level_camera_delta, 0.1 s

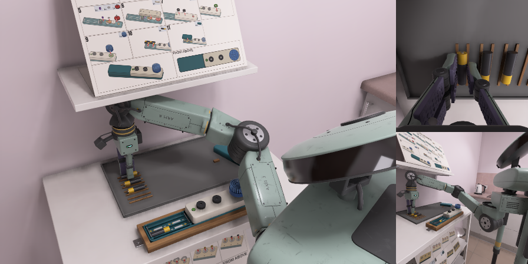R -200 722 869, 0 100 0, 45 0 -90, 13. Base. Camera 1611, 1 55 83, 100 -1 0

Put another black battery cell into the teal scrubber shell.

R501498500502500508496 B500500500
